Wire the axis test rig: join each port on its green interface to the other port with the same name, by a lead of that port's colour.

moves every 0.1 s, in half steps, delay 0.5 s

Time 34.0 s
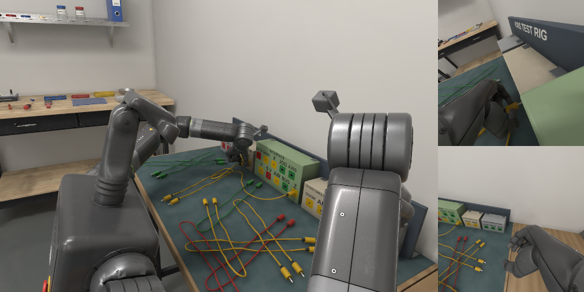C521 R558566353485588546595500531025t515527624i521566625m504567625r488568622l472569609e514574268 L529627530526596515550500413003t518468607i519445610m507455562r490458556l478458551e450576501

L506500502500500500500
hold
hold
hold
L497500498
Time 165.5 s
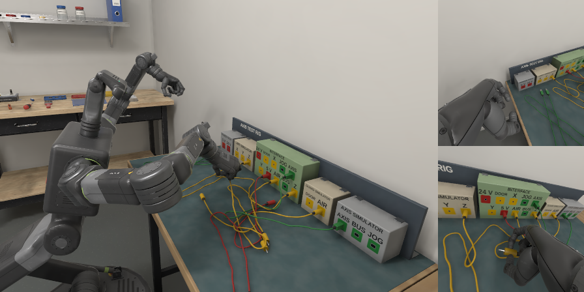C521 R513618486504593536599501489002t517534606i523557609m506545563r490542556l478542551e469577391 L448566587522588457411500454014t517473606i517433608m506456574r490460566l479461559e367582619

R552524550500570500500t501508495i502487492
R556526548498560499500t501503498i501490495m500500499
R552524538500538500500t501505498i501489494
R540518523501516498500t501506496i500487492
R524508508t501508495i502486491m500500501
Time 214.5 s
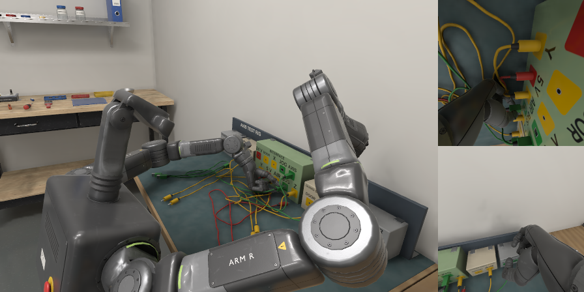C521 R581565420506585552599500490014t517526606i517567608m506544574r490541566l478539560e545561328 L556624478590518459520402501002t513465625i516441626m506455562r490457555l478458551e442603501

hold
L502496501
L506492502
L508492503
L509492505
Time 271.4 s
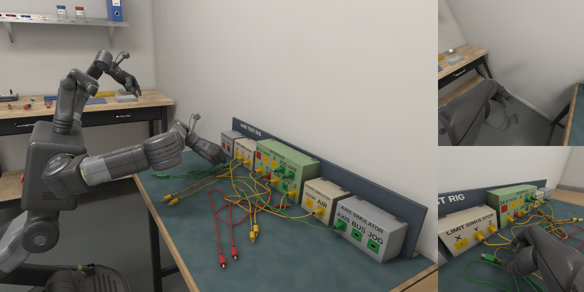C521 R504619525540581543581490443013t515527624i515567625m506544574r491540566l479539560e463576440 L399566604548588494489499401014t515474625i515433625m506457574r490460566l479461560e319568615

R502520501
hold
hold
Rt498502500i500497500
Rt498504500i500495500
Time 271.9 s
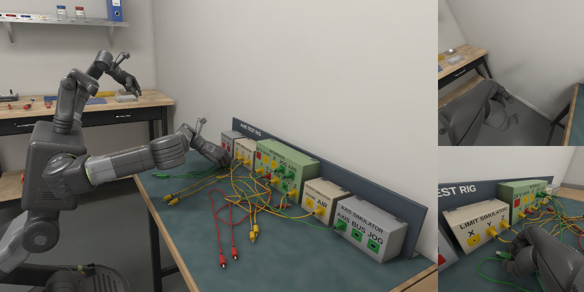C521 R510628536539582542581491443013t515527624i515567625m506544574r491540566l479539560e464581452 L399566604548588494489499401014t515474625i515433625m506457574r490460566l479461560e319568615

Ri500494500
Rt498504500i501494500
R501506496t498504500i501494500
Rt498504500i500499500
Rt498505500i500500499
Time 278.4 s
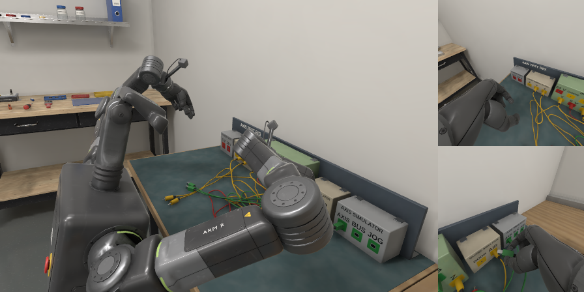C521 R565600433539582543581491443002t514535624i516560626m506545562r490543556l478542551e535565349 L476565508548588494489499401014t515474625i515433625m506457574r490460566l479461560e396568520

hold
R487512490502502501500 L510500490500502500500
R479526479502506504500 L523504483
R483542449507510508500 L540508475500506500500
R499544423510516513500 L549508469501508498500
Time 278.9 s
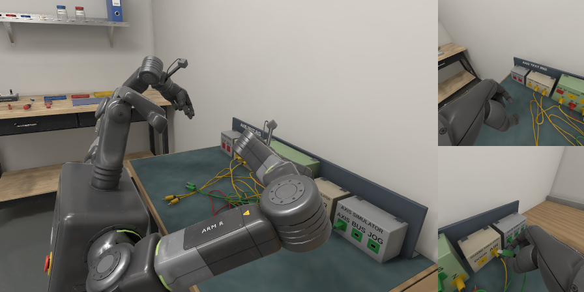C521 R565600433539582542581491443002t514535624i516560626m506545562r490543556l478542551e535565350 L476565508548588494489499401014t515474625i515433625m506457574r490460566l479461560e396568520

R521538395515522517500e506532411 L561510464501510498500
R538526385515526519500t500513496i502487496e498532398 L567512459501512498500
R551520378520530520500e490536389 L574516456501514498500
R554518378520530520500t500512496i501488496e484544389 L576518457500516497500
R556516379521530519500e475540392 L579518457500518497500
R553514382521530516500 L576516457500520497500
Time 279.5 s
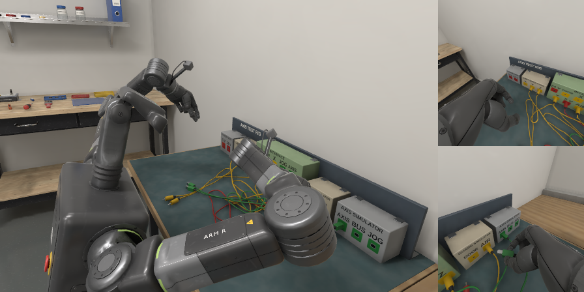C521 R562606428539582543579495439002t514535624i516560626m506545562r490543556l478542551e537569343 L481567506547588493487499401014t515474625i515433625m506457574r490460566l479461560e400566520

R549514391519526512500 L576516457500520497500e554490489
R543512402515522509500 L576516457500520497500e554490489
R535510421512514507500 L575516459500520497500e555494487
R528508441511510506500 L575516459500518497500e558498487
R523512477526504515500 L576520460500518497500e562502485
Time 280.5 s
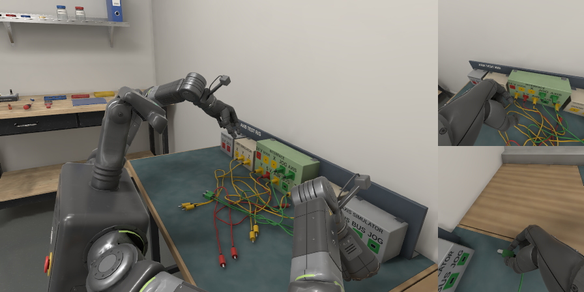C521 R584616375537577552544535417003t514535624i516560626m507545562r490543556l478542551e526586300 L520576484546586479459500409014t515474625i515433625m506457574r490460566l479461560e426560515

R510518533570498537500t503522492i503479492 L544508476498508499500
R512520537568500537500t504524491i504477490 L537506478498506499500
R514520541550500526500t505524490i504475489 L529506485
R515518539531500516500 L521504489
R508512529515498507500t505521492i504479491 L511502496
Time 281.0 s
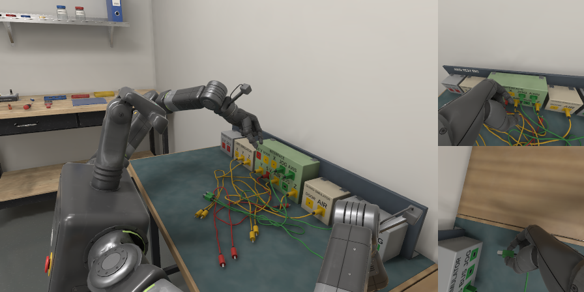C521 R588620381520552583529578444002t513535624i516560626m507545562r490543556l478542551e524593295 L538580474544586473447500415014t515474625i515433625m506457574r490460566l479461560e440560510

Rt504514496i503486495 L501500498
Rt503511497i502488496
L496496499500502500500
Rt503512496
hold
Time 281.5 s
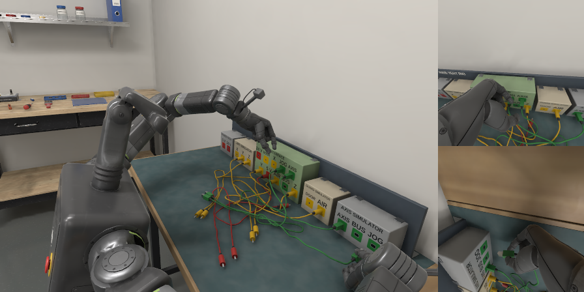C521 R591623389512514598508599485001t512536624i515560626m507545562r490543556l478542551e524599295 L546582469543585470443500418014t515474625i515433625m506457574r490460566l479461560e448561507

hold
hold
hold
hold
hold
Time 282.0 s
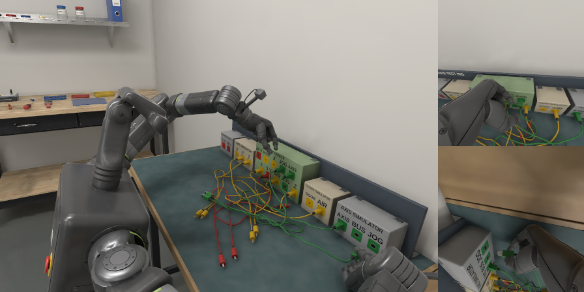C521 R592624392511510599506599489002t513535625i516560626m507545562r490543556l478542551e525600296 L547583468542585470442500418014t515474625i515433625m506457574r490460566l479461560e449561506

hold
R496496502
L495498504
R496494505
R498496503
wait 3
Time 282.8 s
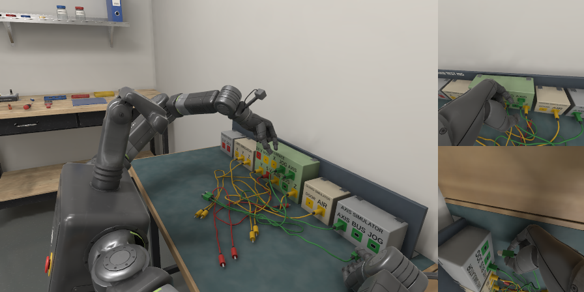C521 R592624392511510599506599489002t513535624i516560626m507545562r490543556l478542551e525600296 L548583469542585470442500418014t515474625i515433625m506457574r490460566l479461560e449561506

R506496505502502507500e509492512
R514496511506506515500
R519496515507508520500
R519500515507508523500
R522498514509506522500
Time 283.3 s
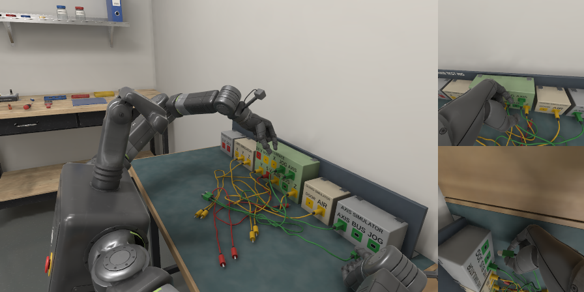C521 R592624392511510599506599489002t513535624i516560626m507545562r490543556l478542551e525600296 L547583469542585470442500418014t515474625i515433625m506457574r490460566l479461560e448562507

R520498513508506519500 L497496500
R514496511
R510496507
R506496505
R506498505
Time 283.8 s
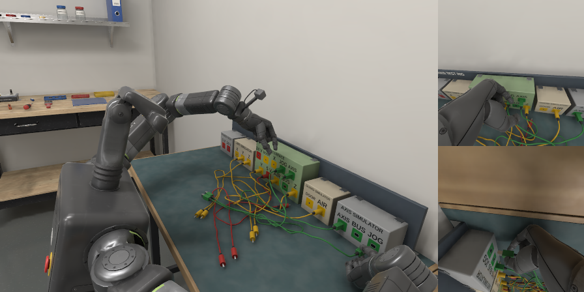C521 R597624395515507599491599494002t513535624i516560626m507545562r490543556l478542551e528599300 L547583469542585470442500418014t515474625i515433625m506457574r490460566l479461560e448561507

R505498504
hold
hold
hold
hold
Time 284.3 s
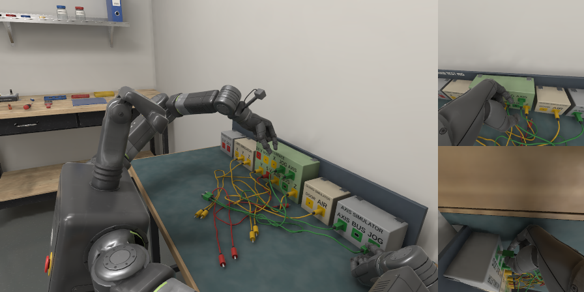C521 R600624397517505598485599497002t513535624i516560626m507545562r490543556l478542551e531600305 L547583469542585470442500418014t515474625i515433625m506457574r490460566l479461560e448561506

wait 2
R500494503
R502492504
R505492506t503514496i502487496
R506494505t503516495i503485495
Rt503518493i503482493
Rt504520493i504479492
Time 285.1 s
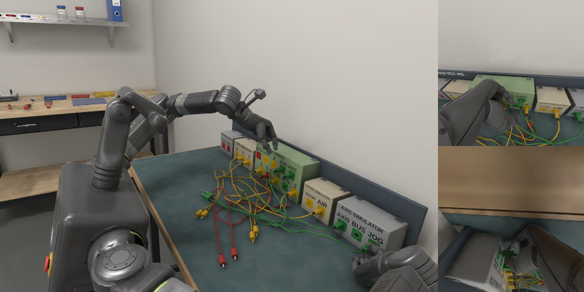C521 R601624397517505598485599497002t513535624i516560626m507545562r490543556l478542551e532600305 L547583469542585470442500418014t515474625i515433625m506457574r490460566l479461560e448561506

R500494503t504522491i504477490
Rt504523491i504475489
hold
hold
Rt505523491
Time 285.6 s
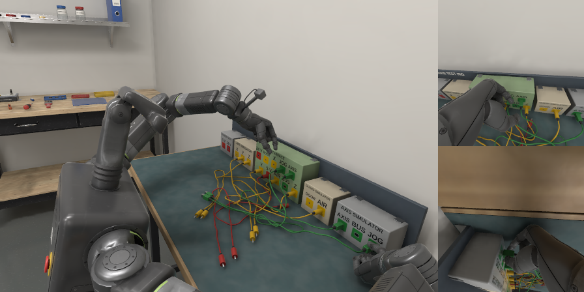C521 R602624397516506598485599497002t513536624i516561626m507545562r490543556l478542551e532600307 L547583469542585470442500418014t515474625i515433625m506457574r490460566l479461560e448561506

hold
hold
Rt503512496i502487496
R497494500t499500500i500499500
Rt500499500i500501500
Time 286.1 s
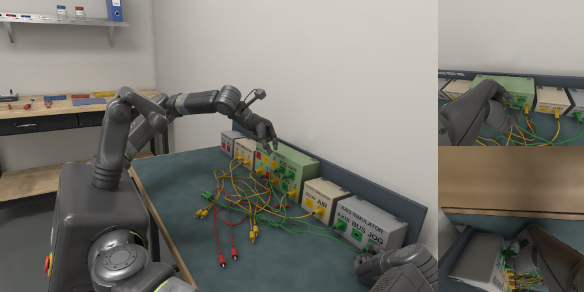C521 R602624398516506598485599497001t513537624i516560626m507545562r490543556l478542551e532600307 L547583469542585470442500418014t515474625i515433625m506457574r490460566l479461560e448561506

R494496501500500500500t500498500i500501500
Rt500498500i500501500
R493496500t500497500i500502500
R485498496t501494500i499505499m500499504r500499504l500499503
R475500490498500499500t502494500
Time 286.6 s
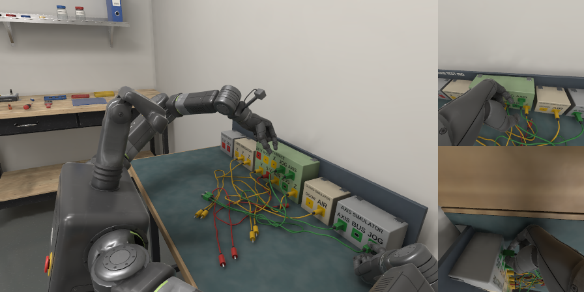C521 R602624398516506598485599497002t513537624i516561626m507545562r490543556l478542551e532600307 L547583469542585470442500418014t515474625i515433625m506457574r490460566l479461560e448561506

R469502488488500493500t502496500i500501499m500499508r500498507l501498506
R469502491469498484500m500500505l500499503
R477498497439494468500m500500503r500501503l500500503
R488490503416492455500m500500502r500500502l500500502e518432542
R494482508412494450500m500500502r500500502
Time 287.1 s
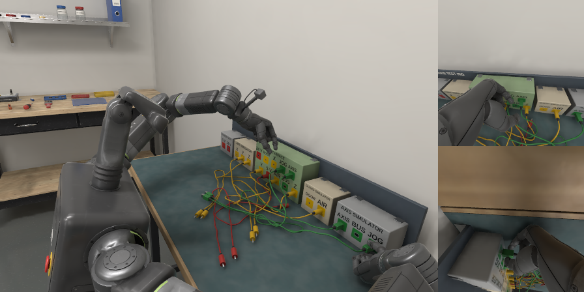C521 R601623397517506598485599497008t513532624i515565626m507545563r490543557l478541551e532599306 L547583469542585470442500418014t515474625i515433625m506457574r490460566l479461560e448561506

R495480509420496453500m500500502
R494486508426496458500m500500502r500499501l501500501
R495488509429496461500m500500502r500499501
R494490511429496461500l500500501e514450577
R493492512429496461500t500502500i499499500
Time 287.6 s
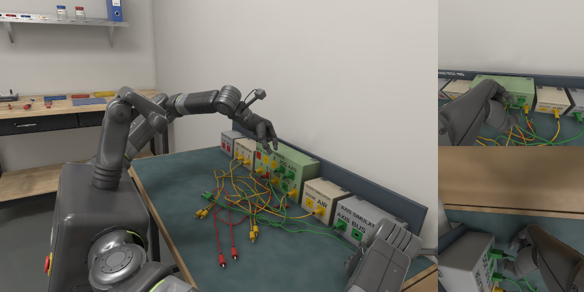C521 R596625395517535592503593463012t515528624i516566625m507544570r490542564l478540557e531593306 L547583469542585470442500418014t515474625i515433625m506457574r490460566l479461560e448561506

R491492511429496461500t501505500i500497500
R491496511435496463500
R494496508457496474500t500504500i500496500m499500501
Rt500504500i500496500
Ri500496500
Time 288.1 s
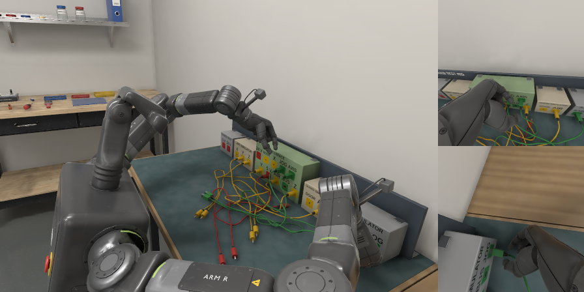C521 R596624396534575557532548418012t515528624i515566625m507543573r490540566l479539559e536580320 L547583469542585470442500418014t515474625i515433625m506457574r490460566l479461560e448561506

R500498497t500504500i501496500
R500498500t500504500i501496500
Rt499504500i500496500
Rt500504500i500496500
Rt500500499i500499500
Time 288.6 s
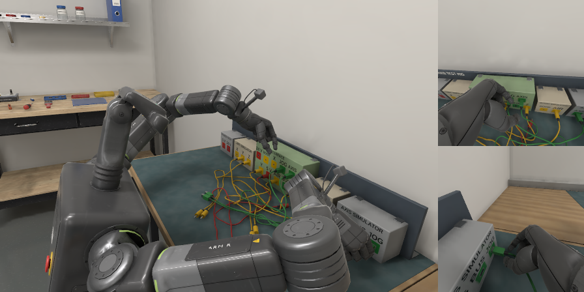C521 R596623397553582523541500409004t515534624i515562625m506543574r490540566l478539559e538574335 L547583469542585470442500418014t515474625i515433625m506457574r490460566l479461560e448561506

Rt501511496i502489496m500500498r500500499l501500499
Rt502520492i503480492m501500497r500500497l501500497
Rt503526489i505475488
Rt503526489i505475488m500500497r500500497
R500496500m500500497r500500497l500500498
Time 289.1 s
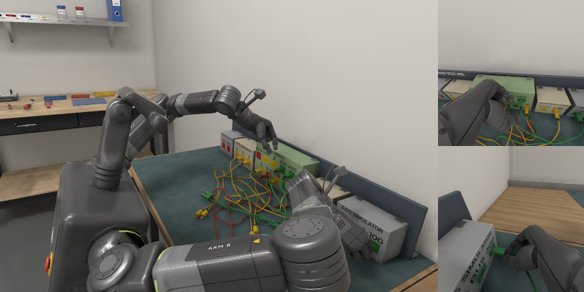C521 R596623397552582524541500409000t515539625i516557626m506543574r490540566l478539559e538574335 L547583469542585470442500418014t515474625i515433625m506457574r490460566l479461560e448561506

R504496505t503526488i505474487m500500497l500500498
R507496508t504526488m500500497r500500497l501501498
R509498512t504527487i505473486m500500497r500500497l501501498
R512498514m500500497l500501498e501496518
R515498517m500500497r500501498l500500498
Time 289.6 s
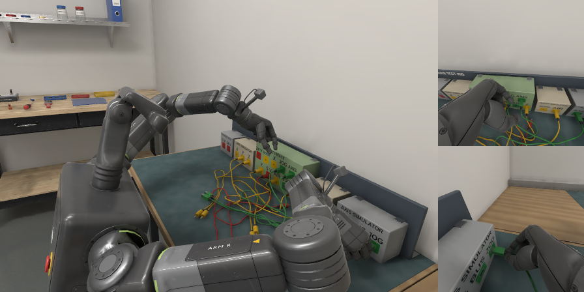C521 R596623397552582524541500409000t515541624i516556625m506544571r490540562l479540556e538574335 L547583469542585470442500418014t515474625i515433625m506457574r490460566l479461560e448561506

R514496518
R511496516m500501498r500501499l500501499
R510496513
Rm500501498r499501499l500501499
hold
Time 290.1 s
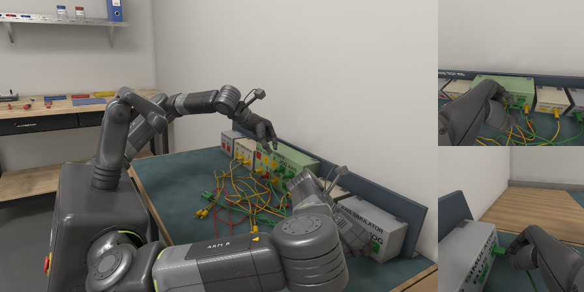C521 R597623398552582523540500409000t513542624i516556625m506544566r490540558l479541553e538574337 L547583469542585470442500418014t515474625i515433625m506457574r490460566l479461560e448561506

hold
Rr500501499
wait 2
R502496501t507522490i505474488m500500501r500501500l500500501
R495496494t506508496i502486494m500498503r500499504l501498502
R495496494t505492501i500502499m500498509r500498508l501497505
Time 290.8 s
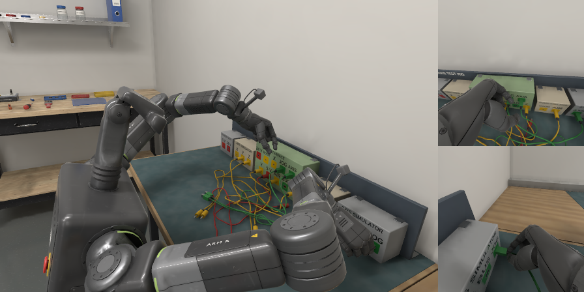C521 R598623399552582522540500408000t510543623i516558626m507545562r490542556l478542551e538574339 L547583469542585470442500418014t515474625i515433625m506457574r490460566l479461560e449562506

R494492495t504493501i500501500m500499506r500499506l501498507
R485476493t503488501i499508500m500500504r500500503
R474458488t501488501i499511500m500500502r500500502l500500503
R462450481t500492500i499507500m500500502r500500502l500500502
R457456477t500497500m500500502r500500502e485478473
R468472483m500500502
Rm499500502r500499501
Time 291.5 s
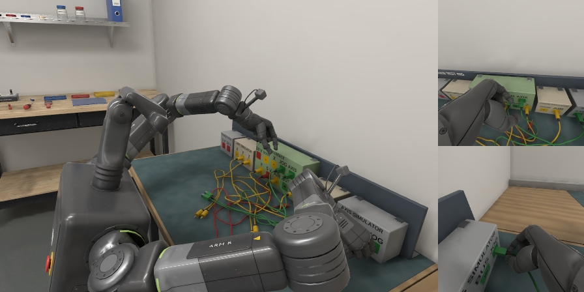C521 R598623398552582523541500409000t514537624i516559625m507543570r490541563l479539556e538574337 L548583469542585470443500418014t515474625i515433625m506457574r490460566l479461560e448561506

R496498499
Rm500501501
hold
hold
hold
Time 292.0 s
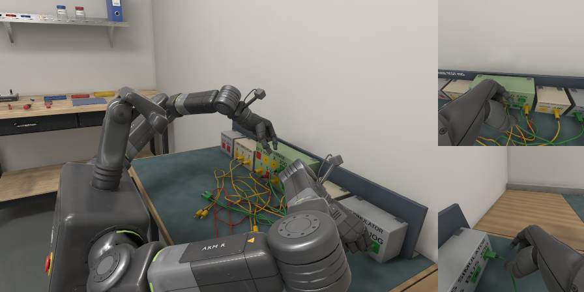C521 R590614394553582524541500409014t515527624i515567625m507543572r490541565l479539560e535569330 L547583469542585470442500418014t515474625i515433625m506457574r490460566l479461560e448561506

hold
R488486496 L476488502
R479474491 L452478506
R473464486 L420470522e437492530
R473466486 L401470540e417498539
R482478491 L388472557502500501500e402508545
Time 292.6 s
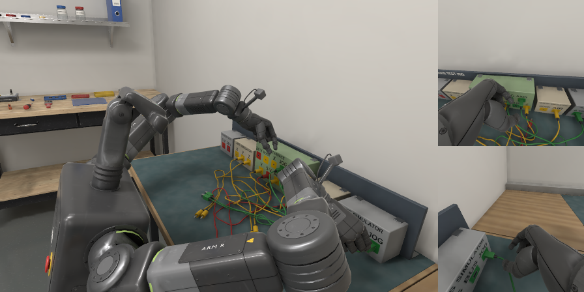C521 R590614393552582524541500409014t515527624i515567625m507544574r490540566l479539560e535569330 L547583469542585470442500418014t515474625i515433625m506457574r490460566l479461560e448561506

R491490498 L384474565e401520543
L385474568502500504500e398524537
L383474569
R498496499 L383472566502500504500
L382472565
